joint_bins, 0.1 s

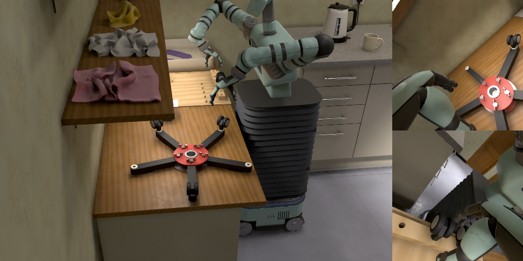R joints 92 90 -95 128 155 -95 -83, 289 -278 134, 0 -2 -100, -93 37 -1, 58, tips 13 4 104, 20 75 105, 5 75 105. L joints 63 142 -57 125 -81 51 -173, 360 469 311, 0 0 -100, -98 -18 0, 81, tips 13 10 103, 18 -89 104, 3 -90 105. Torso joints 211. Base. Camera 638 1955 1123, -9 -84 -54, -99 11 0

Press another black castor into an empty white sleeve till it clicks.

126 130 127 134 123 119 120 184 128 128 128 128 128 128 128 128 128 128 128 128 128 128 128 128 255 128 128 128 128 128 128 128 128 128 128 128 128 128
